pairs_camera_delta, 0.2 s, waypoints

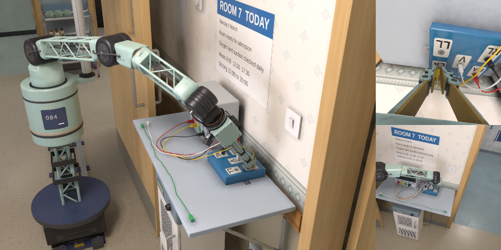R 233 137 1490, 55 63 54, -33 -44 84, 12. Camera 883, -2 -89 -46

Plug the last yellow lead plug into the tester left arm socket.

position x=+0 y=-1 z=+0 rotation rx=+0.1 ry=-0.1 rz=+0.0 grip=-12
